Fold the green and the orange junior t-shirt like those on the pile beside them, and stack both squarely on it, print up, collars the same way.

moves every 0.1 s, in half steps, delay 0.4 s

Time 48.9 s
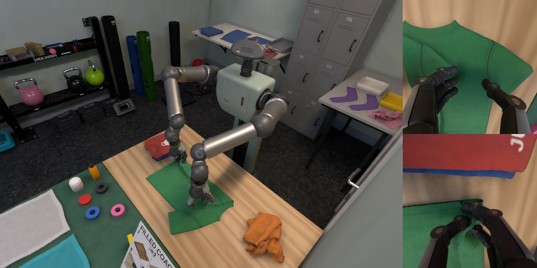C541 R477746476515598515573479565001t500494645i523495644m500513648r477496645e462641534 L503736400500600500425500433045t500532645i523470647m500470647r477470646e568644435

Rt500502498i500508502m500496498r500507502
Rt500486500i500521503m500508499r500517502
Rt500475500i500533502m500516498r500527501
Rt500474501m500518499
Rt500483500i500518500m500512499r500519500
Rr500512500
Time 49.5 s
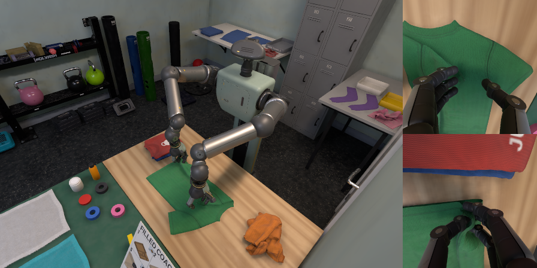C541 R477746476515598515573479565004t500492644i523502646m500514648r477502646e462641534 L503736400500600500425500433045t500532645i523470647m500470647r477470646e568644435

Rt500495500m500502500
Rt500496500
hold
Rt500497500
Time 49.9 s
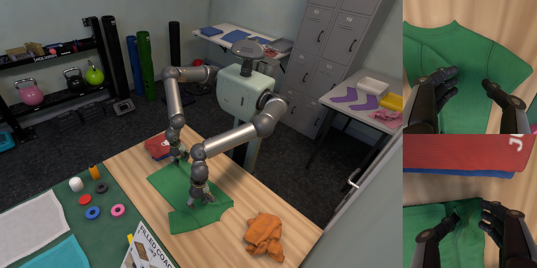C541 R477746476515598515573479565042t500470645i523529647m500530646r477527646e462641534 L503736400500600500425500433045t500532645i523470647m500470647r477470646e568644435

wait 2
R501500503499500502500
R499500502496500502500
R500498500495500504500
R498498499494500506500t500499500
R497498498493500507500
